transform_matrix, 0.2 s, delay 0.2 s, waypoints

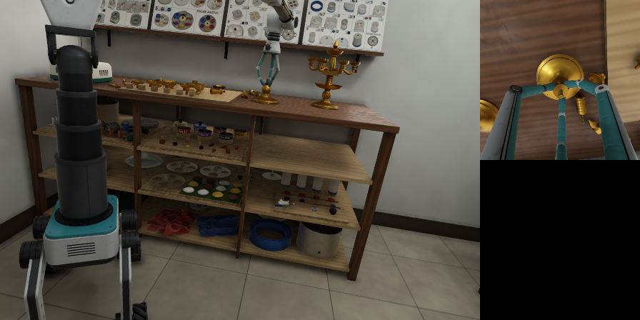R 279 -826 890, 1 1 -100, 94 33 1, 20, tips 0 -14 199, 16 6 199, -12 12 199. Base. Camera -1129 -148 1016, 87 -36 -33, -34 -93 10
matrix: -0.328 0.945 0.006 0.279 0.945 0.328 0.012 -0.826 0.010 0.010 -1.000 0.890; gripper: 0.020; thumb: 0.000 -0.014 0.199; index: 0.016 0.006 0.199; middle: -0.012 0.012 0.199
base: 0.000 0.000 0.000

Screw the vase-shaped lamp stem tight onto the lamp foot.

matrix: -0.321 0.947 0.001 0.280 0.947 0.321 0.009 -0.826 0.008 0.004 -1.000 0.890; thumb: 0.000 -0.016 0.199; index: 0.018 0.007 0.199; middle: -0.012 0.013 0.199
